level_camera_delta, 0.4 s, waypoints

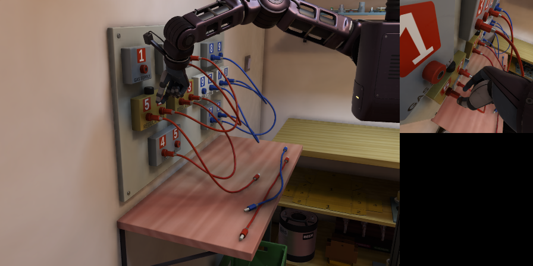R -103 216 989, -46 88 -8, 35 26 90, 8, tips 13 25 105, 13 54 106, 5 37 62, -8 34 56, -18 32 50. Base. Camera 547, 0 30 95, 100 0 0

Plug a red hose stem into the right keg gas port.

R500484500500500500501t500499499i500500500m500500500r500500500l500500500 B500500500
